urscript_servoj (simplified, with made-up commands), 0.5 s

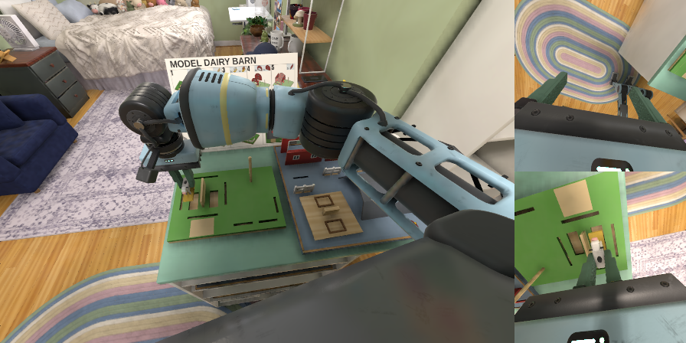R joints 118 -1 -90 71 -91 90 -98, 526 62 94, 0 -1 -100, 18 98 -1, 16. L joints 150 78 -105 119 103 -100 41, 403 397 205, 0 0 -100, 0 -100 0, 110. Torso joints 380. Base. Head -18 50. Camera 197 -24 478, 61 -20 -77, -31 -95 0
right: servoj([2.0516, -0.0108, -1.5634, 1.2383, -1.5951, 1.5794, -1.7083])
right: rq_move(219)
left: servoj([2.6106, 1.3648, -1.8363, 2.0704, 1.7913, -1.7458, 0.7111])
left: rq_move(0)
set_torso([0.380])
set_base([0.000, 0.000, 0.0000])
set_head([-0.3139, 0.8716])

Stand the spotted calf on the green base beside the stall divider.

right: servoj([2.0047, -0.0104, -1.5935, 1.2356, -1.6310, 1.5320, -1.7066])
right: rq_move(237)
set_base([0.000, 0.000, 0.0001])
